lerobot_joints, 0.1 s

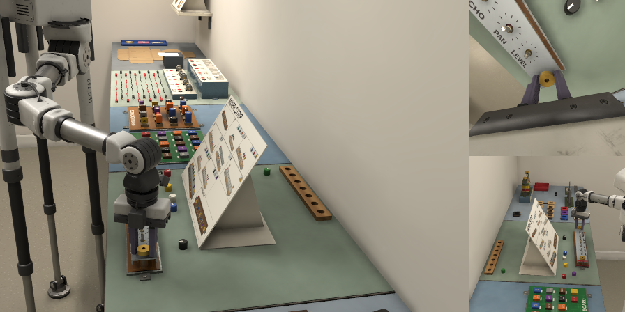R joints 62 84 -93 67 -95 85 -108, 798 -301 52, -1 0 -100, 92 40 0, 29. Torso joints 673. Base. Camera 1445 -987 670, -48 79 -39, 84 54 4
{"j1.pos": 61.9, "j2.pos": 83.7, "j3.pos": -93.2, "j4.pos": 66.7, "j5.pos": -94.5, "j6.pos": 84.9, "j7.pos": -108.5, "grip.pos": 26, "t1.pos": 672.6, "forward.pos": 0.0, "left.pos": 0.0, "turn_left.pos": 0.0}

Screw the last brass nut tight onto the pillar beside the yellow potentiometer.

{"j1.pos": 61.9, "j2.pos": 83.6, "j3.pos": -93.1, "j4.pos": 66.7, "j5.pos": -94.6, "j6.pos": 85.0, "j7.pos": -97.0, "grip.pos": 22, "t1.pos": 672.6, "forward.pos": 0.1, "left.pos": 0.0, "turn_left.pos": 0.0}
